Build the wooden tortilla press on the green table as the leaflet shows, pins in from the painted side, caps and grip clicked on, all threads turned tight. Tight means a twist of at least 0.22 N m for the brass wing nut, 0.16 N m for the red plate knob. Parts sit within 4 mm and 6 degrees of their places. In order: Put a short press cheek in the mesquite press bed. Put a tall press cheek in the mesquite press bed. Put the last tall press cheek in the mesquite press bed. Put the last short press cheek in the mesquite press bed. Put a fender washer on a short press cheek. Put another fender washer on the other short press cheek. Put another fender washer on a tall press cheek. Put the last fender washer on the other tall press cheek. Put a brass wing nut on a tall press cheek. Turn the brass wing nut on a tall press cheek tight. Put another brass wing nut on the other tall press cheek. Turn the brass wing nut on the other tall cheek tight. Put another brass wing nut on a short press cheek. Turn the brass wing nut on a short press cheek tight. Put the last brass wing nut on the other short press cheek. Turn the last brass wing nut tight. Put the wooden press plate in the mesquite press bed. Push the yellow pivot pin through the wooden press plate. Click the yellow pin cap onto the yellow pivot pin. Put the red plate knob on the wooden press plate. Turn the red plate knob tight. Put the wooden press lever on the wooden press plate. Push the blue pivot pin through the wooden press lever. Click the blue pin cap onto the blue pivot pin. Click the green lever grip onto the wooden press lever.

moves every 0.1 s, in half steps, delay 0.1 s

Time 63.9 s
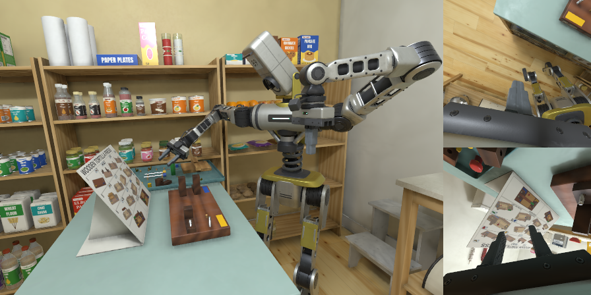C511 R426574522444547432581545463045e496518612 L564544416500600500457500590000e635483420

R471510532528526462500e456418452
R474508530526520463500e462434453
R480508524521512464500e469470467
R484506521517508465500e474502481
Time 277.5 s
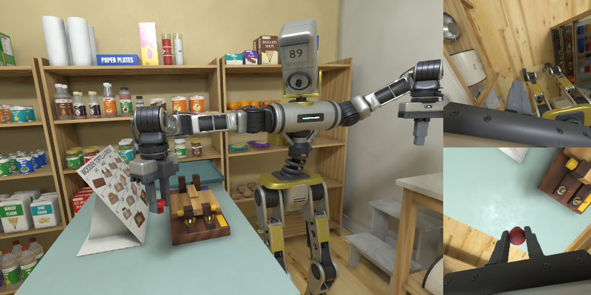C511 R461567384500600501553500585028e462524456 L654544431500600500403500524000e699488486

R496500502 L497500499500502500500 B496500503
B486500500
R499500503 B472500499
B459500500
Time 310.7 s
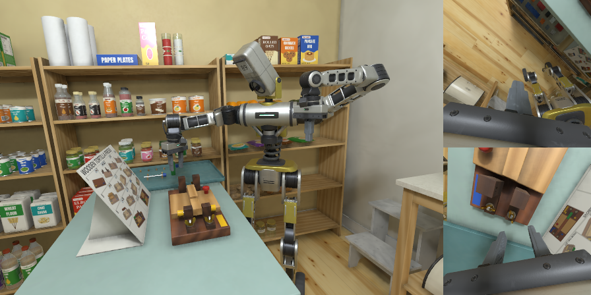C511 R444578506497600508434504425042e436534572 L581544466500600500434500575000e650488487

R408500557506518506500
R408500557506518506500
R407498559506518506500
R409500560506518506500
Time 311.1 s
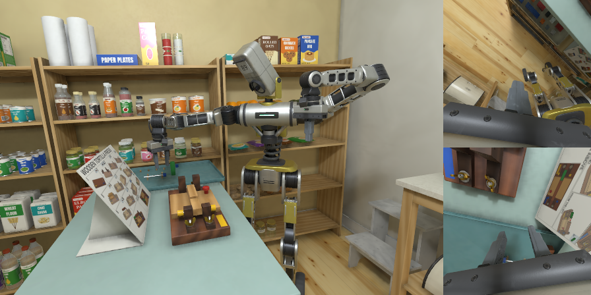C511 R424578518495599513424504435042e435531583 L581544466500600500434500575000e650488487

R410500558506518506500
R408500557506518506500
R408498557504518505500
R408498557503518506500
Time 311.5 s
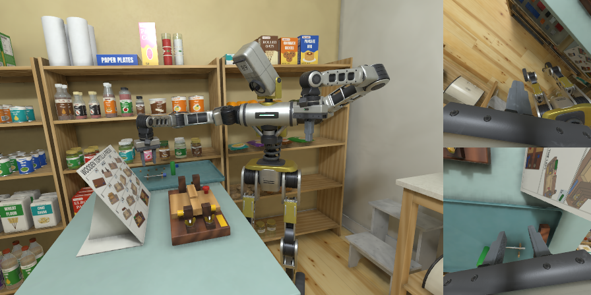C511 R404578531494598517416504446042e435529588 L581544466500600500434500575000e650488487

R408500557505518508500
R409508556505518508500
R414520552505516508500
R428534544503514506500e498504476
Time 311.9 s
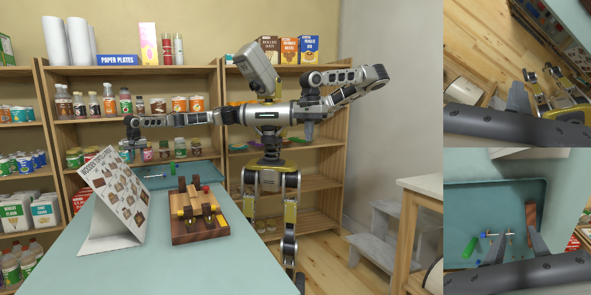C511 R385578544493597521409502458042e435529587 L581544466500600500434500575000e650488487

R448548532504510505500
R467558520502506504500
R482566508
R491564504
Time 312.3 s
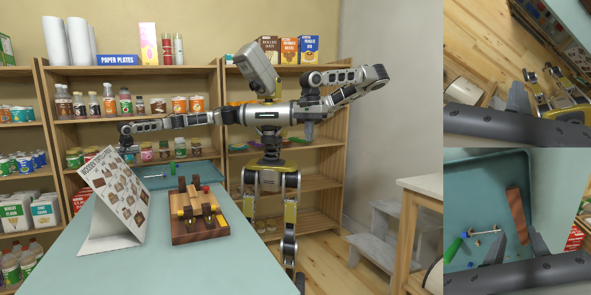C511 R373587552492597524406501466042e435532582 L581544466500600500434500575000e650488487

R497556501499500502500
R500538500
R501518498
hold
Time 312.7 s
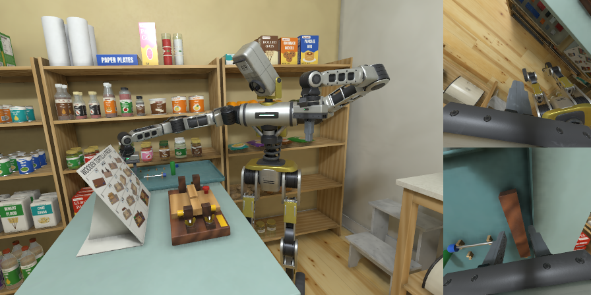C511 R372599552491597524406500466042e436535580 L581544466500600500434500575000e650488487

hold
hold
hold
R499514502
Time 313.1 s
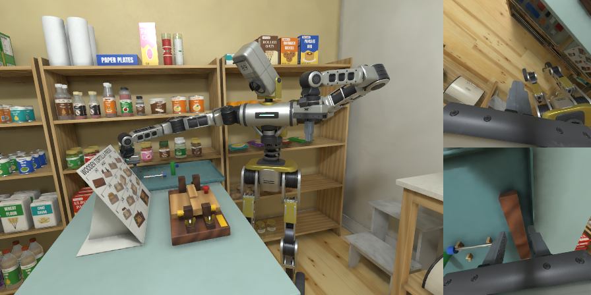C511 R372600552491597524406500466042e436536580 L581544466500600500434500575000e650488487

R499530502
R500538500
R498534499
R499532502
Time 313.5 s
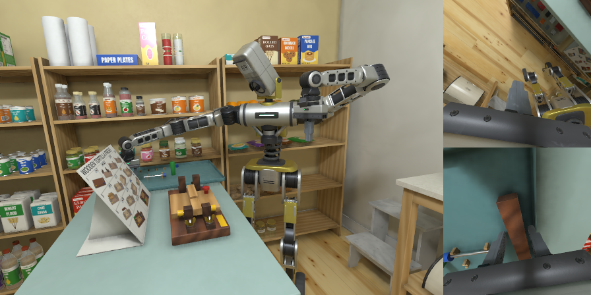C511 R372606552491597524406500466042e436538578 L581544466500600500434500575000e650488487

R500528500
R500516500
hold
hold
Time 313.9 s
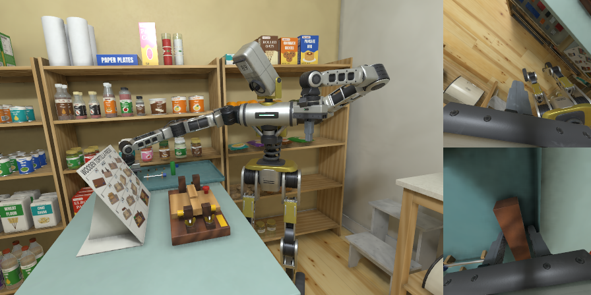C511 R372610552491597524406500466042e436540576 L581544466500600500434500575000e650488487

R500500500502500501460
R500500500502500501460
R500500500500500500469
hold
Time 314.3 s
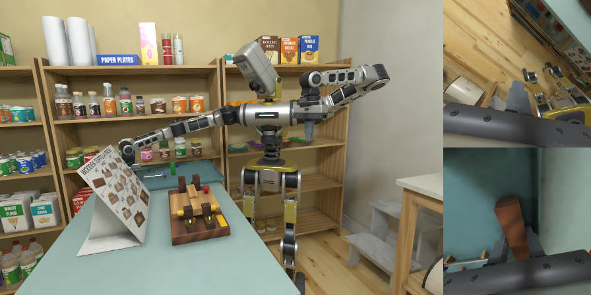C511 R372610552491597524406500466032e437540576 L581544466500600500434500575000e650488487

hold
hold
R500466500
R500430500
R500398500
